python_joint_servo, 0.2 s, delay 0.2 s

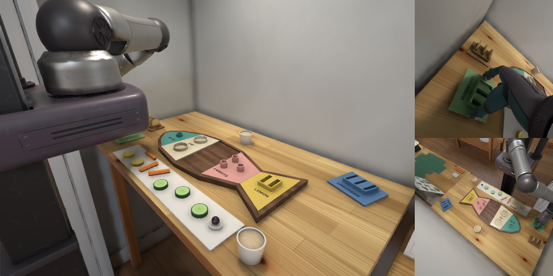R joints -39 90 58 87 63 -84 -42, 278 471 31, 0 0 -100, 100 -6 0, 92, tips 15 -6 125, 24 100 126, 7 101 126, -10 40 66, -21 39 59. Torso joints 873. Base. Camera -48 -497 413, 58 70 -40, 76 -65 -2
arm.servo_j([-0.673, 1.578, 1.007, 1.518, 1.103, -1.458, -0.725])
arm.gripper.move(0.092)
arm.move_thumb(0.015, -0.006, 0.125)
arm.move_index(0.024, 0.100, 0.126)
arm.move_middle(0.007, 0.101, 0.126)
arm.move_ring(-0.010, 0.040, 0.066)
arm.move_little(-0.021, 0.039, 0.059)
torso.move(0.873)
base.move(0.000, 0.000, 0.000)

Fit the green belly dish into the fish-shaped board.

arm.servo_j([-0.679, 1.592, 0.997, 1.506, 1.094, -1.449, -0.719])
arm.gripper.move(0.068)
arm.move_thumb(0.015, 0.006, 0.125)
arm.move_index(0.024, 0.088, 0.125)
arm.move_middle(0.007, 0.086, 0.125)
arm.move_ring(-0.011, 0.040, 0.066)
